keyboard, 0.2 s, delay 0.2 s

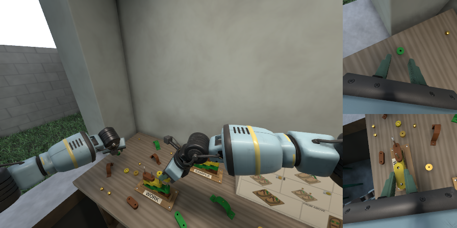R -29 412 307, -52 83 19, 43 7 90, 20. L -324 488 518, -23 84 49, 91 1 41, 40. Base. Camera 548, 0 43 90, 100 0 0

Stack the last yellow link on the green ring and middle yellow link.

R> a2 f4 i1 l2 x20
